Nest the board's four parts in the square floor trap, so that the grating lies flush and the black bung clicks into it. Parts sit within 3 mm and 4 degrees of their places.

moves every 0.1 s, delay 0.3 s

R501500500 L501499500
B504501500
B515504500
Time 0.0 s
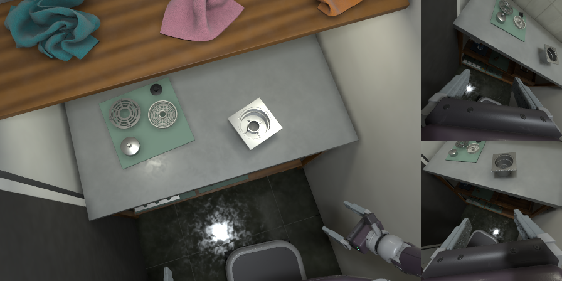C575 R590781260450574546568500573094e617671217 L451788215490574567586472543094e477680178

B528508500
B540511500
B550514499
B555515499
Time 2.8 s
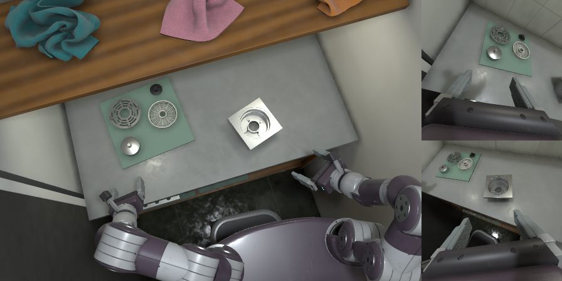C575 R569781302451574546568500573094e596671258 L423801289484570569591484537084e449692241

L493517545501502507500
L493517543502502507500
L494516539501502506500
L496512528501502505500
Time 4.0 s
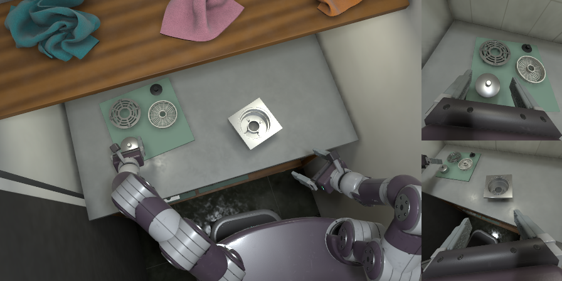C575 R569781302451574546568500573094e596671258 L417817328477564573595500530084e449715269

hold
L501497498
hold
hold
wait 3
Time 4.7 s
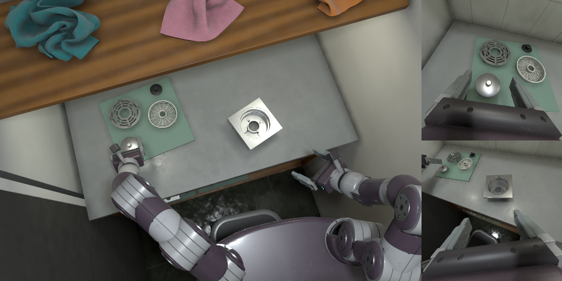C575 R569781302451574546568500573094e596671258 L417817327477564573595500531084e450715268

hold
L499506504500500500462
L497513507
L497516506
L498515504
L500512502500500501500
L501509500
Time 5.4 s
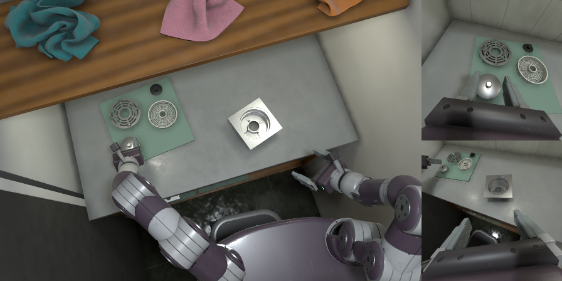C575 R569781302451574546568500573094e596671258 L416820329477564573595500530046e449718270

L501505499
L501503499
hold
hold
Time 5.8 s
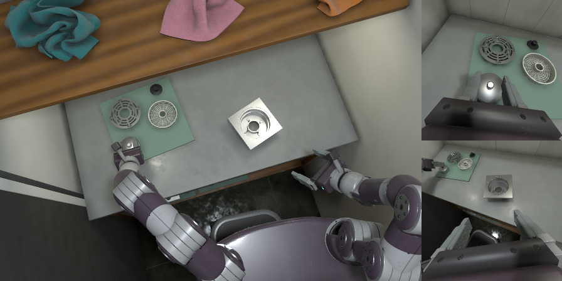C575 R569781302451574546568500573094e596671258 L415826331477564573595500530046e448724271

L501498499500500500460
L501499499500500500460
L501499499500500500460
L501499499500500500485
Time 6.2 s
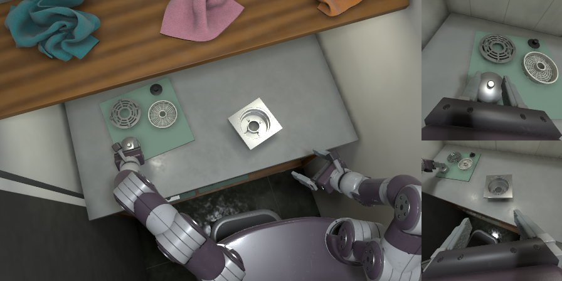C575 R569781302451574546568500573094e596671258 L415827331476564573595500530046e448725271

hold
hold
L501487499500503500500
L503473500500506500500
L510462502500508500500
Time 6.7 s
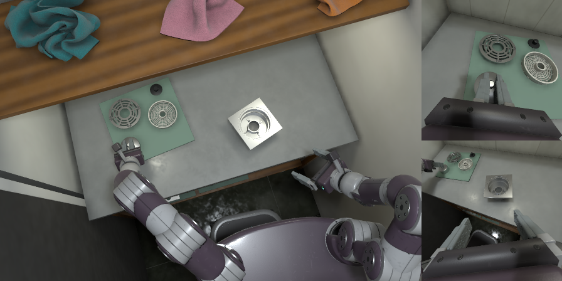C575 R569781302451574546568500573094e596671258 L415827331477564573595500530015e448725271

L521457503500510500500
L536466505500511500500
L548481508501512500500
L554492510501512499500
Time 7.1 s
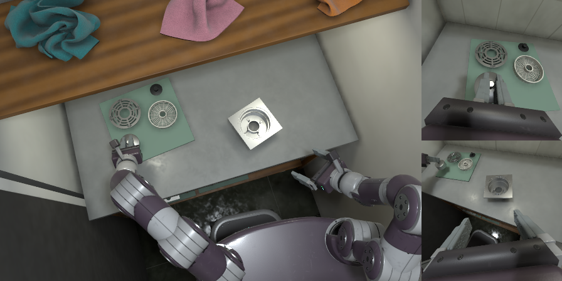C575 R569781302451574546568500573094e596671258 L418815331483565575598500522015e449716269

L556497509500512499500e520493513
L557499508500512500500e521495514
L556500508501512500500e522497513
L556500508501512499500e524499513
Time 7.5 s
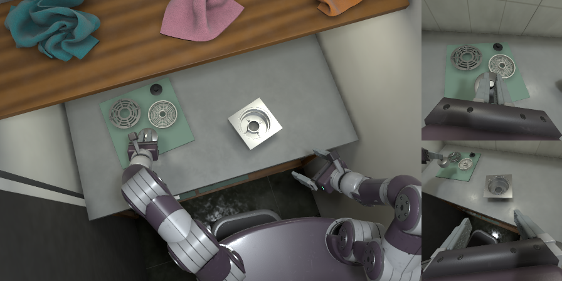C575 R569781302451574546568500573094e596671258 L439808335496565576600500505015e457707271

L556499508500512500500e525499513
L556499508500512500500e527499513
L557500508500512499500e528500512
L557500508501512499500e528502512
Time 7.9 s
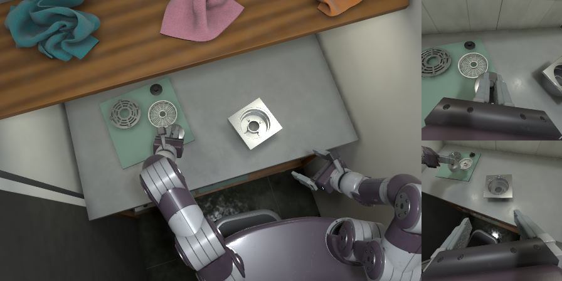C575 R569781302451574546568500573094e596671259 L463808339509564576599500488015e467705277

L555499507501512500500e528502511
L556499507500512500500e529502510
L555499507500512500500e530503509
L556499508501511499500e530504508
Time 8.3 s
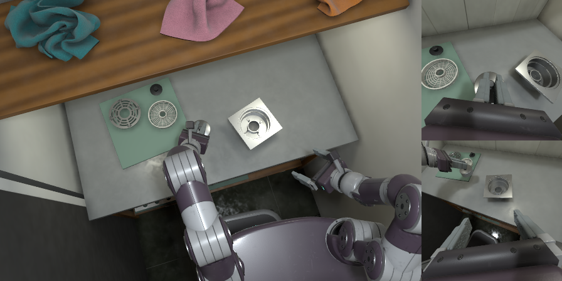C575 R569781302451574546568500573094e596671259 L488809343522564573596500470015e479705282

L555499507501511499500e530504508
L553499506500511500500e528504507
L549499506500511500500e526504505
L538499504500509499500e519505504
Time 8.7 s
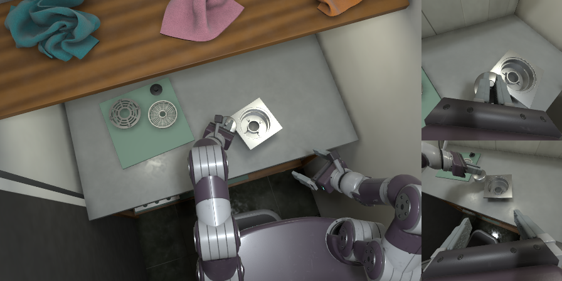C575 R569781302451574546568500573094e596671259 L512809347534564568589500455015e493706286

L526499502500506499500e513504503
L516498501e509502502
L509499500501502500500
hold
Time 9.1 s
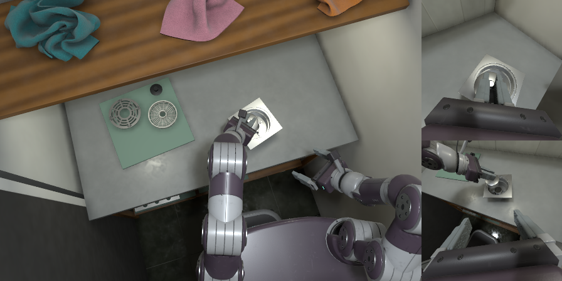C575 R569781302451574546568500573094e596671258 L531809350544565563582500443015e504707288

L501499499
hold
hold
hold
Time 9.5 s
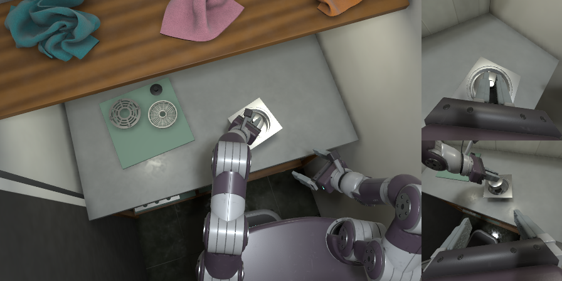C575 R569781302451574546568500573094e596671259 L535809350545564562581500441015e506708289

hold
L499498499
hold
L499499499
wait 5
L504507501
L508515503
L506521503500500500500
L503524500
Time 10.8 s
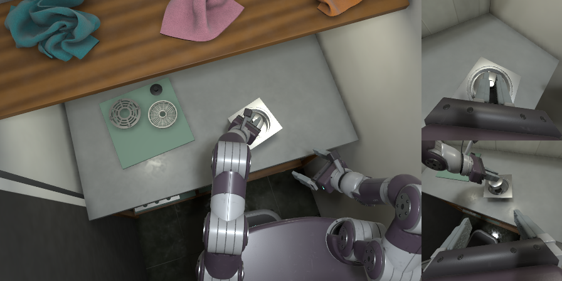C575 R569781302451574546568500573094e596671259 L535809350545564562581500441015e506708289

L500521499
L499515498
L499511497
L500508498
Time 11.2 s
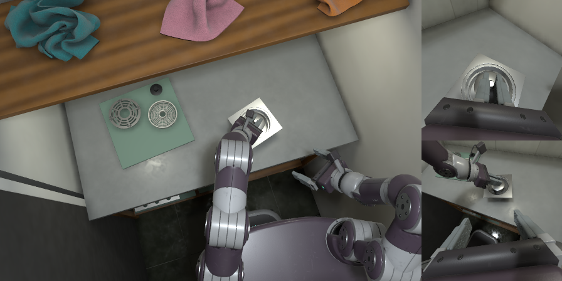C575 R569781302451574546568500573094e596671259 L537819352546564562580500440015e508717292

L500506499
L500503500
L500501499
hold
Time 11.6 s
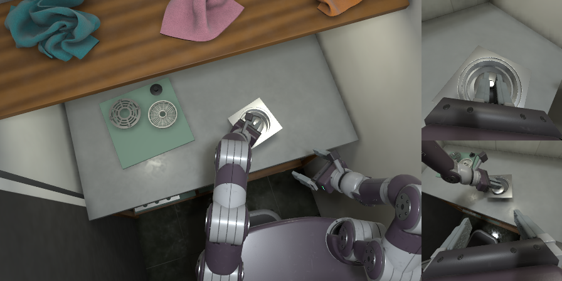C575 R569781302451574546568500573094e596671259 L537825352545564562580500441015e508722294

hold
hold
hold
L499499499500500500521
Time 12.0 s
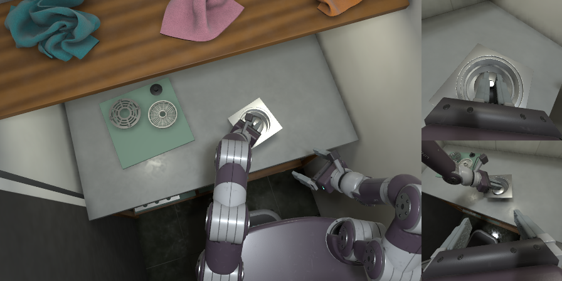C575 R569781302451574546568500573094e596671259 L537826352545564562580500441015e508723294

hold
L500499499
hold
L500493499500499500500
L499483500500497500500
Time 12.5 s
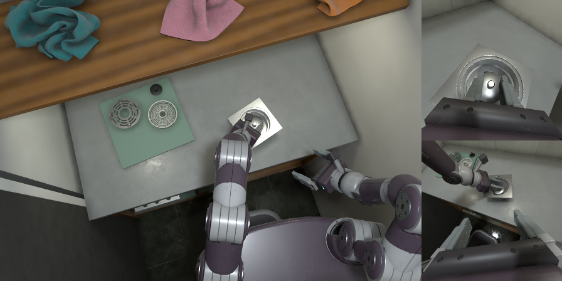C575 R569781302451574546568500573094e596671259 L537826352545564562580500441036e508723294

L491476500500495500540
L477474501500493500540
L463480503500491500518
L454493504500490500500
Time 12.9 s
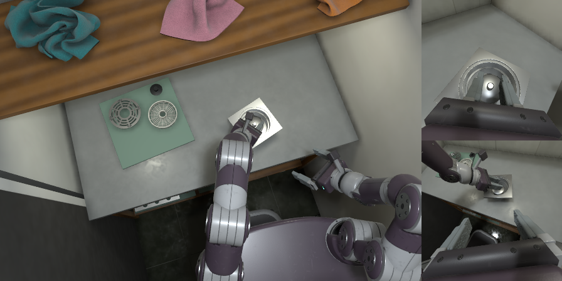C575 R569781302451574546568500573094e596671259 L537821352544564563582500443050e509720293

L449502504500491500500
L448504504500491500500
L448503504500490500500
L448503504500490500500
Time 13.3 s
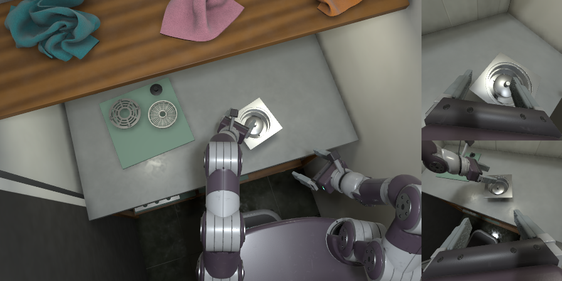C575 R569781302450574546568500573094e596671259 L520815353535564568589500454084e502713290

L448503504500490500500
L448504504500490501500
L449504504500491501500
L448503504500490500500
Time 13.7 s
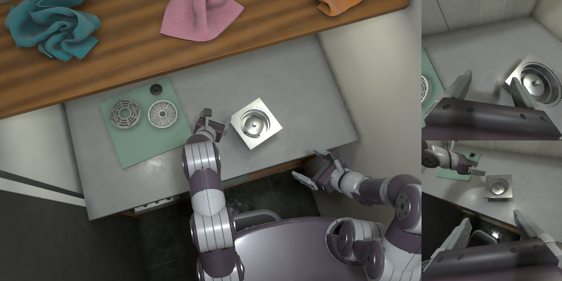C575 R569781302450574546568500573094e596671259 L497817356525564573595499467084e488714290

L448503503500490500500
L448503503500490501500
L450504504500490501500
L455506503500491500500
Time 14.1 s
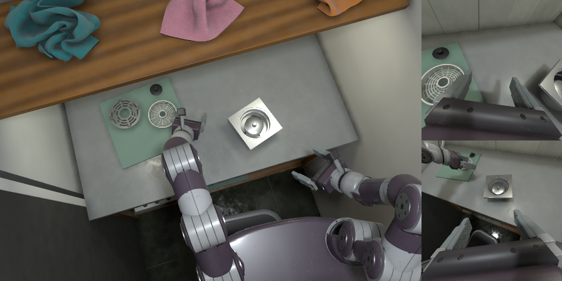C575 R569781302451574546568500573094e596671259 L474819357515564575598499481084e477718289

L463507503500493500500
L473506502500495501500
L483504500500496501500
L491501500
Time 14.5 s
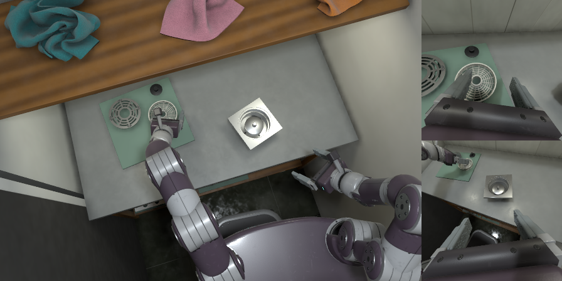C575 R569781302451574546568500573094e596671259 L452821359505564576600499494084e466722287

L495500500
hold
hold
hold
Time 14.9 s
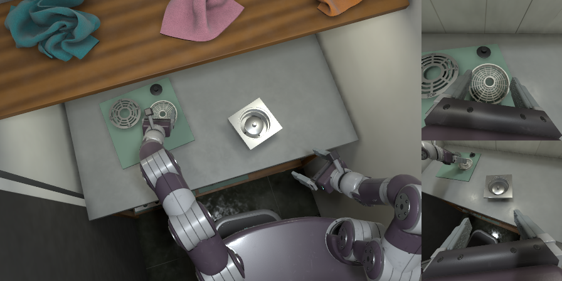C575 R569781302451574546568500573094e596671259 L445823360501564576600500499084e463725286

hold
hold
L502499499
hold
L502499500
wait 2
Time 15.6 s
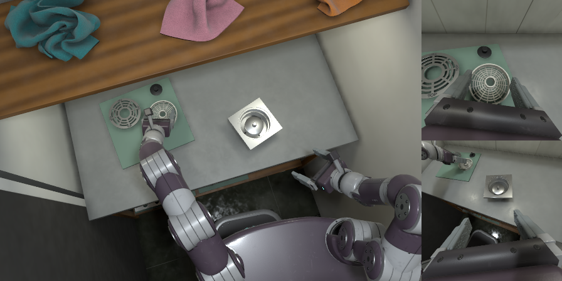C575 R569781302451574546568500573094e596671259 L445823360501564576600500499084e463726286

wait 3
L500505504500499500470
L500512509
L501515509
L501514506
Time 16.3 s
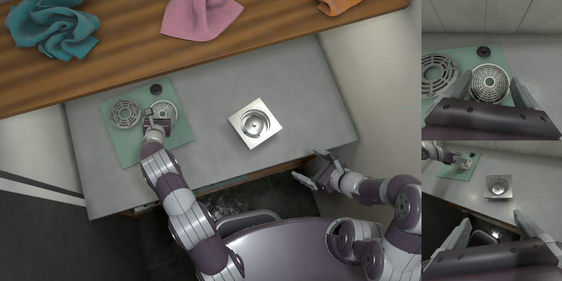C575 R569781302451574546568500573094e596671259 L446824360501564576600500499084e463726286

L500511503
L500509500
L501505499
L501503499
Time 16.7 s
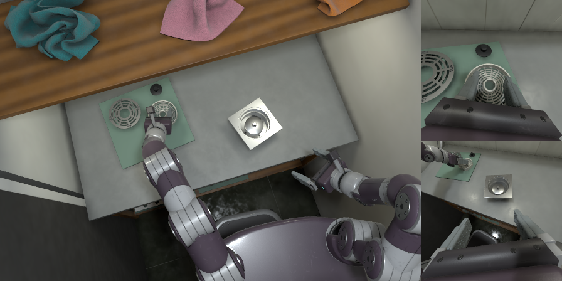C575 R569781302451574546568500573094e596671259 L446830364501565576600500500054e463733289

hold
hold
hold
L500499499501500500460
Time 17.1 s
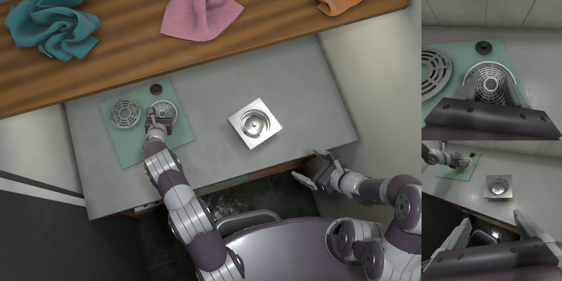C575 R569781302451574546568500573094e596671259 L446833364500565576600500500054e463736289

L500499499501500500460
L501499499500500501460
L501499499500500501470
L501499499500500500500
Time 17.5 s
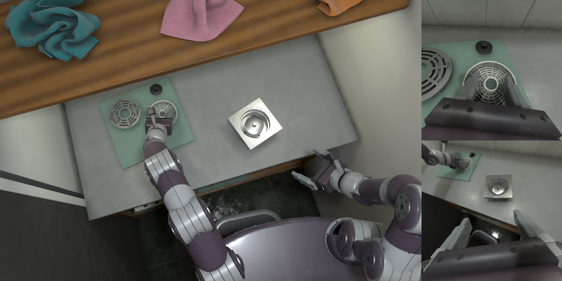C575 R569781302451574546568500573094e596671259 L445833364500564577600500500039e463737289

hold
hold
hold
L501488499500502500500
L502475499500505500500
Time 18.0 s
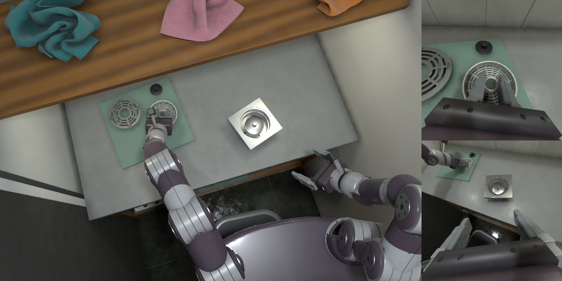C575 R569781302451574546568500573094e596671259 L446833364500564577600500500029e463736289

L508464499500507500500
L517460497500508500500
L531467495500509500500
L543479493500510499500
